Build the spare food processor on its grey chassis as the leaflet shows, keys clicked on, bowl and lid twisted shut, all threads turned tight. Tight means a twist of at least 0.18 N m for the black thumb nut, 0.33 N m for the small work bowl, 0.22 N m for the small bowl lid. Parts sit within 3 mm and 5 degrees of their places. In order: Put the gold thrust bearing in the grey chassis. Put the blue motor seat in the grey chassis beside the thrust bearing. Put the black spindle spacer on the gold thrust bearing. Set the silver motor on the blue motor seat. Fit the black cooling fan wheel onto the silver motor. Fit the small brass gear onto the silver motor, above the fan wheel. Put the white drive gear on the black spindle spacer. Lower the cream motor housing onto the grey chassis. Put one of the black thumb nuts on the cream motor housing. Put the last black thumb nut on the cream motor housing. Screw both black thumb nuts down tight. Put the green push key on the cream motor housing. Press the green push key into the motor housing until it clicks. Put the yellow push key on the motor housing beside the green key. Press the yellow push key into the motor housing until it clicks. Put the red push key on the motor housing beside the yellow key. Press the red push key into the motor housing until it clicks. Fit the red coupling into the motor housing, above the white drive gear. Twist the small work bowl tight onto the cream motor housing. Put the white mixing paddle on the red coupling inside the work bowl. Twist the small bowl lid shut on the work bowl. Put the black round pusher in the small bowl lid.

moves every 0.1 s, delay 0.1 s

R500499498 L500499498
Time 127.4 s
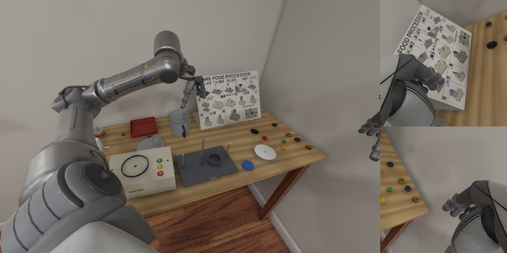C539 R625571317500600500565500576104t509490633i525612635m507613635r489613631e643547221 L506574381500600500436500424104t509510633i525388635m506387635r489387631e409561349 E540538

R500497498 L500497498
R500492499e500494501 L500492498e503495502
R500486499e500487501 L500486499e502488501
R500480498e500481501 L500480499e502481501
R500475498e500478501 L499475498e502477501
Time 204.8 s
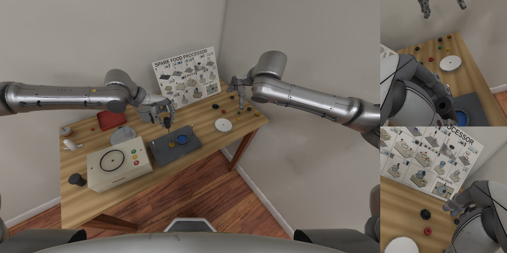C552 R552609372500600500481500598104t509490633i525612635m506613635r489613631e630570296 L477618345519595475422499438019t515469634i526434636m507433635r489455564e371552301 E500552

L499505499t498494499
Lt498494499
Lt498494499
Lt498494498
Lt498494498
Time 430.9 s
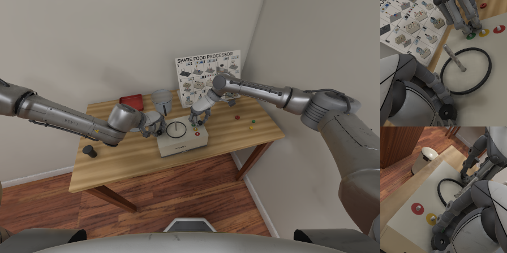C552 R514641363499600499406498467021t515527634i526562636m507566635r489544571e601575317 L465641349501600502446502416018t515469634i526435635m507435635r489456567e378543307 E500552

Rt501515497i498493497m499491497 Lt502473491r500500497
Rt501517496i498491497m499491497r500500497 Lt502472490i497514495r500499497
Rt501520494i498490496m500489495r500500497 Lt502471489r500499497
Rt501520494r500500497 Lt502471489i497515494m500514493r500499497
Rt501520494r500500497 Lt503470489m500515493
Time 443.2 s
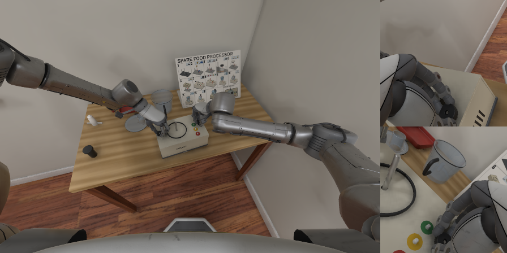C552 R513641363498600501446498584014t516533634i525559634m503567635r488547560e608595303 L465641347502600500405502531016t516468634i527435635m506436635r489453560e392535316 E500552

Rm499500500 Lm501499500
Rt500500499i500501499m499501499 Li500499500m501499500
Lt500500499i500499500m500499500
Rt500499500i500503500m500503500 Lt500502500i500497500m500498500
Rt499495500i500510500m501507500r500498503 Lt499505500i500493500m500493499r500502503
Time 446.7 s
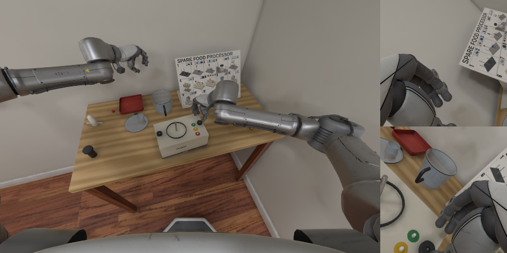C552 R514629364499600501446499584033t515526634i525575636m506575635r490544571e609589306 L433595414502592539452535420033t515474634i525425635m507425635r489456572e371550300 E500552

L432509478480477499500e487518483
L446510471479483498500e489514484
L460508470481489498500e492509488
L473505472484493499500e495506492
L483502479489496499500e498505497
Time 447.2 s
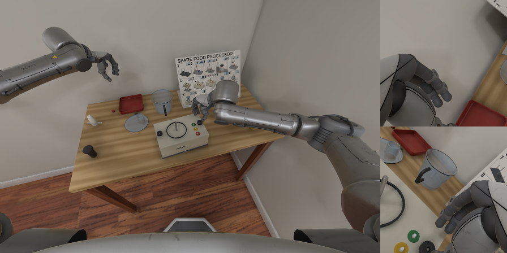C552 R514630364499600501446499584033t515526634i525575636m506575635r490544571e609589306 L406600400500600506477506403033t515474634i525425635m507425635r489456572e364556291 E500552

L492500487494498500500e500503500
L498500494497499500500
L500499498
hold
hold
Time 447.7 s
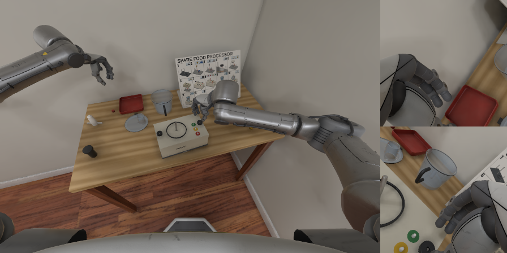C552 R514629364499600501446499584033t515526634i525575636m506575635r490544571e609589306 L403601397500600500479500402033t515474634i525425635m507425635r489456572e363557290 E500552

hold
hold
L502498498
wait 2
R503500500t500499500i500499500
R515502502t500503500i500497500m500497500
R530506505t500508499i500495499m500496499r500500499e519493490
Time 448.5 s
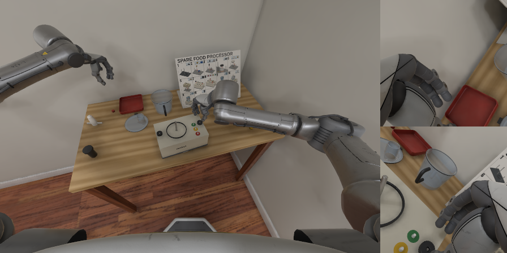C552 R514630364499600501446499584033t514526634i525575636m506575635r490544571e611589305 L404600397500600500479500402033t515474634i525425635m507425635r489456572e364557290 E500552

R543509508500501500500t500501500i500498500m500499500r499500500
R551511511t500501500i500499500m500499500
R553511511500501500500t500498501i500501501m500500501
R554511511i500501500
R553512511500501500500r501500500
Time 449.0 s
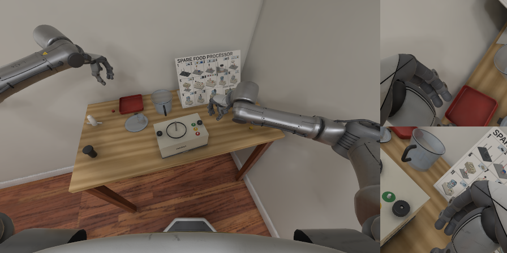C552 R539635370499600501447499585027t515529634i525572636m506573635r489544571e626584294 L404600397500600500479500402033t515474634i525425635m507425635r489456572e363557290 E500552

R553512511
R553511511500501500500e519485485
R553511511e516486487
R553511512501501500500e513488489
R553512511501502500500e510490491
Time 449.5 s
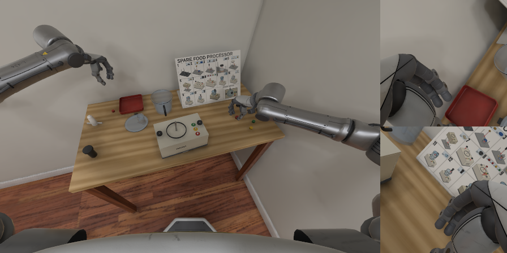C552 R567642376499600501448499585028t515529634i525573635m506572636r490544571e636577285 L404600397500600500479500402033t515474634i525425635m507425635r489456572e363557290 E500552

R552512511
R553512511
R552512511500501500500
R550512510
R540512508500501499500
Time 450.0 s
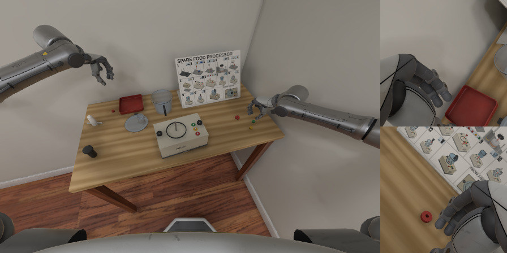C552 R596649383499600501449498586028t515529634i525573635m506572636r490544571e640572282 L404600397500600500479500402033t515474634i525425635m507425635r489456572e363557290 E500552

R529511506500501499500
R515506503
hold
hold
hold
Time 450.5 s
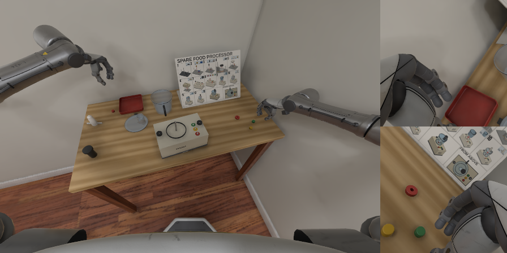C552 R606653385499600501450499587028t515529634i525573635m506572636r490544571e639572282 L403600397500600500479500402033t515474634i525425635m507425635r489456572e363557290 E500552

hold
hold
hold
R499499499
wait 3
R491509502
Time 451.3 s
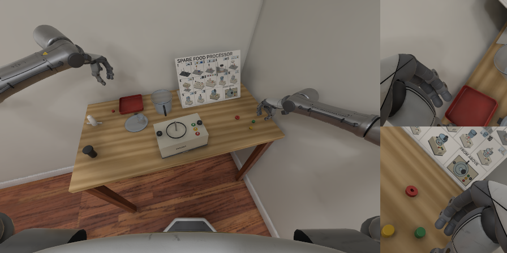C552 R606653385499600501450499587028t515529634i525573635m506572636r490544571e639572283 L404600397500600500479500402033t515474634i525425635m507425635r489456572e363557290 E500552

R483519505
R482523507
R485522506
R491520502
R497516499
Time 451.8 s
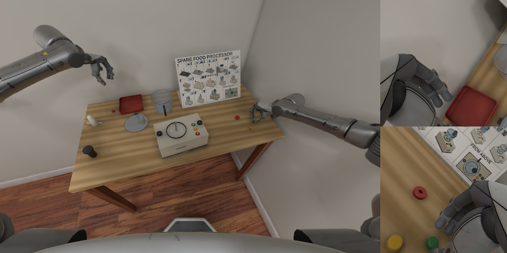C552 R598665388499600501450499587028t515529634i525573635m506572636r490544571e633581287 L404601396500600500479500402033t515474634i525425635m507425635r489456572e363557290 E500552

R500508498
hold
R500500499
hold
Rt500503500i500498500m500498500
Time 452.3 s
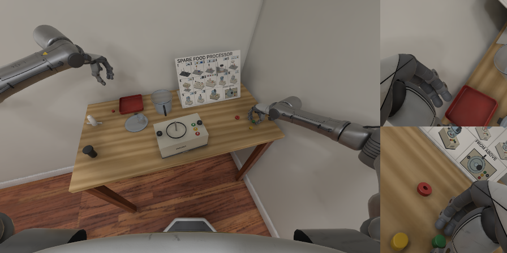C552 R598667389499600501450499587028t515528635i525573635m506572636r490544571e632583288 L404600397500600500479500402033t515474634i525425635m507425635r489456572e363557290 E500552

Rt501506500i500495500m500494500
Ri500495500
Rt501507500i500495500m500494500
Rt501506500i500495500m500494500
Rt501506500i500495500m500494500
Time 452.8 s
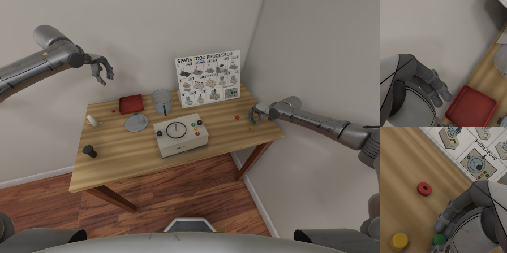C552 R598667389500600501450499587015t516534635i526566636m506565636r490544571e632582288 L404600397500600500479500402033t515474634i525425635m507425635r489456572e363557290 E500552

Ri500494500m500497499
Rt501503499i500494500m500500499
Rt501506499i500499500m500497499
Rt501510497i499498498m500495498r500500499
Rt502513497i499498498m500494498r500500497
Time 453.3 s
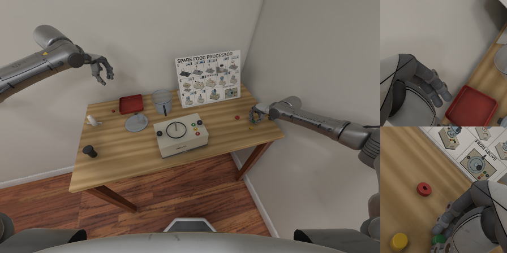C552 R598667389500600501450499587012t516534635i526562636m507563636r490544571e632582288 L404600397500600500479500402033t515474634i525425635m507425635r489456572e363557290 E500552

Rt502512497i499497499
Rt501511497i499496499r500500497
Rt501511497r500500497
hold
R498499498t501511497r500500497
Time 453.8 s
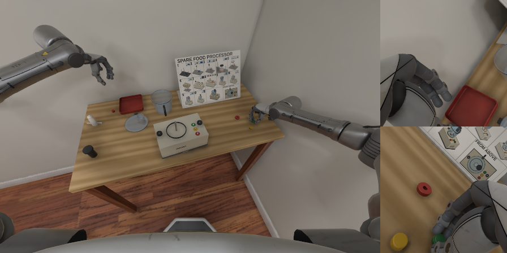C552 R598667389500600501450499587011t516535635i526563636m507563636r490544566e632582288 L404600397500600500479500402033t515474634i525425635m507425635r489456572e363557290 E500552

R491490496
R481480493500498500500t501511497r500501497e504491500
R467475489500497500500e503492501
R457476486500496500500e500497501
R452478485500496500500t501510497r499501499e497501503
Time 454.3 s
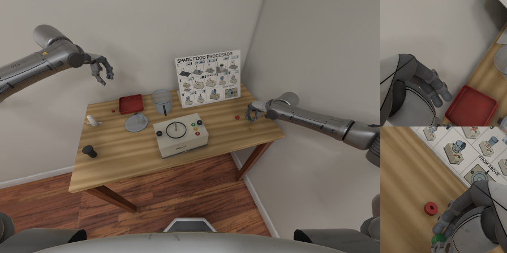C552 R585658385500600501447499585011t516536635i526563636m507563636r490545563e634580286 L403600397500600500479500402033t515474634i525425635m507425635r489456572e363557290 E500552

R450479486500496501500e494502507
R450479485500495501500
R451479485500495500500
R451479485500496500500
R451479485500496501500
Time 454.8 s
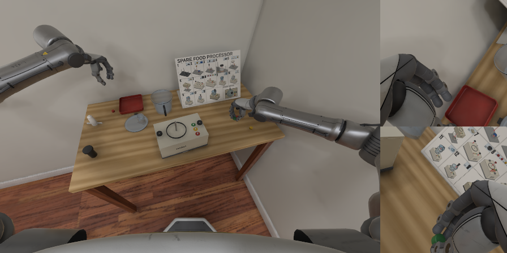C552 R558647377500600502441499580011t516536635i526563636m507563636r489545562e631581290 L404600397500600500479500402033t515474634i525425635m507425635r489456572e363557290 E500552

R451479484500495501500
R451479485500495500500
R451479485499496500500
R451480485499496500500
R451480485500495501500t501510498e475501522
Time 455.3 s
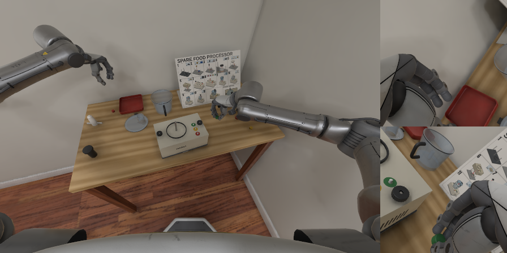C552 R532636370500600501434499575011t516536635i526563636m507563636r489545562e621584299 L404600397500600500479500402033t515474634i525425635m507425635r489456572e363557290 E500552

R451483484500495501500t501510498e473501522
R451489484500495500500t501510498e470505521
R454497485500496500500t501510497e468509518
R468510490500497500500t501510497
R484519494t501510497
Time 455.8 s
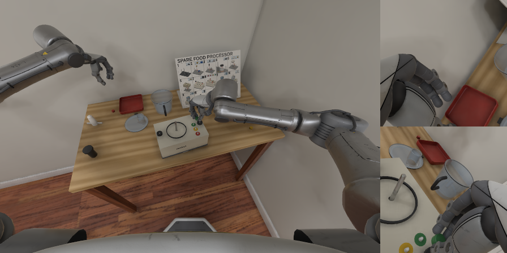C552 R508633363500600501429499570011t516536635i526563636m507563636r489545562e607587308 L404601397500600500479500402033t515474634i525425635m507425635r489456572e364557290 E500552

R495515497t500510497
R501506498500500501500t500510498
Rt500510498
Rt500510498
Rt500510497
